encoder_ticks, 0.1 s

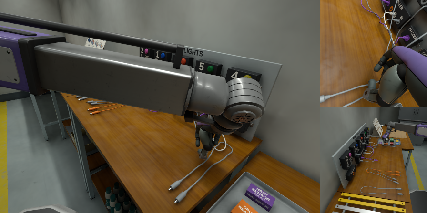R joints 48 84 241 31 -90 -94, 573 -452 61, -12 -3 -99, 70 71 -11, 6, tips 17 30 104, 18 66 105, 6 36 87, -9 31 79, -18 33 70. Torso joints 693. Base. Camera 232 -633 390, 61 65 -46, 75 -66 6
2595,3008,241,2395,1026,984,6,17,30,104,18,66,105,6,36,87,-9,31,79,-18,33,70,693,0,0,2048

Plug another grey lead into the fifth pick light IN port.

2600,3005,262,2347,926,828,6,17,29,105,17,66,105,6,36,86,-9,31,78,-18,33,70,693,0,0,2048
